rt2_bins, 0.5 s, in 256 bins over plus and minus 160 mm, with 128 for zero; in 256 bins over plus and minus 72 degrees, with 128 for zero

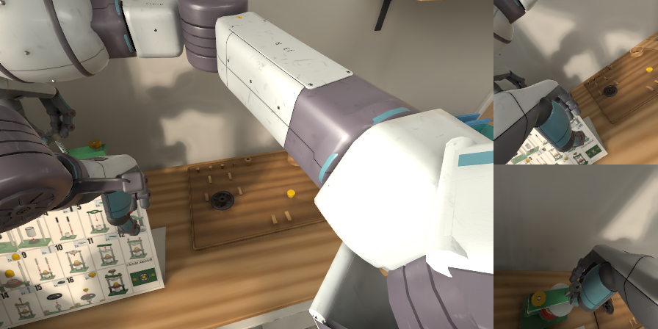R 842 -133 335, 2 5 -100, 35 -94 -4, 18, tips 20 38 153, 33 77 155, 9 76 154. L 498 -134 296, 0 0 -100, -76 65 0, 36, tips 22 -30 153, 33 -86 155, 9 -86 154. Base. Head -52 42. Camera 180 -67 640, 46 -59 -66, -79 -62 0

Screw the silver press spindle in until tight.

0 128 127 128 128 129 112 210 124 110 133 129 137 131 128 137 131 128 128 128 128 128 128 179 128 128 128 128 128 128 128 128 128 128 128 128 128 128
